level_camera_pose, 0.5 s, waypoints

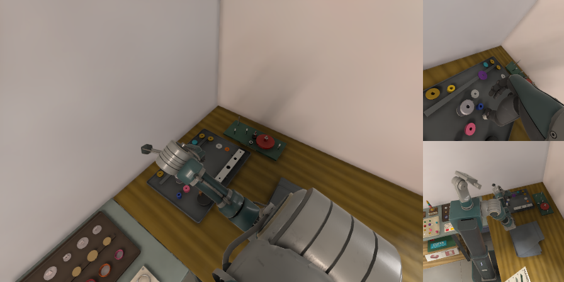R -80 596 406, 1 100 0, 32 0 95, 28, tips 15 25 124, 24 69 125, 7 68 125, -10 40 66, -21 39 59. Base. Head -46 48. Camera 683, 0 75 67, 100 0 0
R480649352501600500532500595028t500500500i500500500m500500500r500500500l500500500 B500500500 E500500

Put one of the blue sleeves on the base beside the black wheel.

R480664352501600501532499595028
